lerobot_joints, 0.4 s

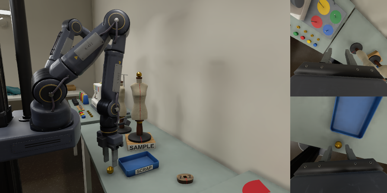R joints -3 47 -37 139 -48 -11 5, 253 -290 52, 0 1 -100, 35 -94 -1, 44. L joints -24 28 -53 84 4 70 4, 473 368 333, 0 0 -100, 49 -87 0, 44. Torso joints 528. Base. Camera 71 -928 429, 47 87 -17, 88 -47 0
{"right_j1.pos": -3.1, "right_j2.pos": 46.5, "right_j3.pos": -37.3, "right_j4.pos": 139.1, "right_j5.pos": -47.8, "right_j6.pos": -10.7, "right_j7.pos": 4.9, "right_grip.pos": 40, "left_j1.pos": -24.2, "left_j2.pos": 27.9, "left_j3.pos": -53.5, "left_j4.pos": 83.7, "left_j5.pos": 4.4, "left_j6.pos": 70.1, "left_j7.pos": 4.2, "left_grip.pos": 40, "t1.pos": 528.3, "forward.pos": 0.0, "left.pos": 0.0, "turn_left.pos": 0.0}

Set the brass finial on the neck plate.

{"right_j1.pos": -3.8, "right_j2.pos": 46.8, "right_j3.pos": -37.3, "right_j4.pos": 139.3, "right_j5.pos": -47.2, "right_j6.pos": -10.9, "right_j7.pos": 5.0, "right_grip.pos": 40, "left_j1.pos": -24.1, "left_j2.pos": 27.9, "left_j3.pos": -53.4, "left_j4.pos": 83.6, "left_j5.pos": 4.4, "left_j6.pos": 70.1, "left_j7.pos": 4.2, "left_grip.pos": 40, "t1.pos": 528.3, "forward.pos": -0.1, "left.pos": 0.0, "turn_left.pos": 0.0}
